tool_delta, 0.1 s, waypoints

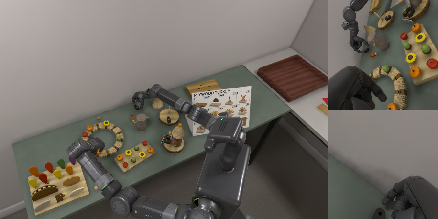R -86 1345 1201, -20 97 -17, -65 0 76, 36, tips 15 12 124, 15 82 125, 6 44 74, -10 40 66, -21 39 60. L -256 1187 715, -14 98 10, -57 0 -82, 18, tips 15 -24 124, 15 -70 125, 6 -44 74, -10 -40 66, -22 -39 60. Base. Camera 1374, 6 75 66, 100 -7 0

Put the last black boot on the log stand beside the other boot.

R497501513500501500501t500500500i500500500m500499501r500500500l501499500 L500500501501500501499t500501500i500501500m500501499r500500499l500500500 B500500500
